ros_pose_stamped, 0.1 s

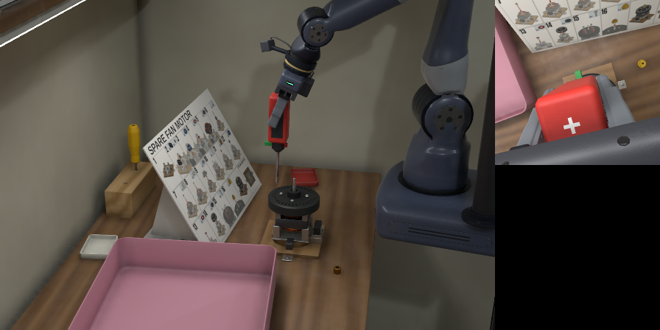R 406 118 308, 36 5 -93, 13 -99 0, 42. Base. Camera -75 1651 912, 31 -86 -41, -94 -34 0
pose: {position: {x: 0.4061, y: 0.1176, z: 0.3079}, orientation: {x: -0.981, y: -0.064, z: -0.185, w: 0.014}}
gripper: {position: 0.0419}
base: {forward: 0.0000, left: 0.0000, turn_left: 0.000}

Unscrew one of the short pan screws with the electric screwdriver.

pose: {position: {x: 0.3955, y: 0.1170, z: 0.3077}, orientation: {x: -0.981, y: -0.064, z: -0.183, w: 0.014}}
gripper: {position: 0.0319}
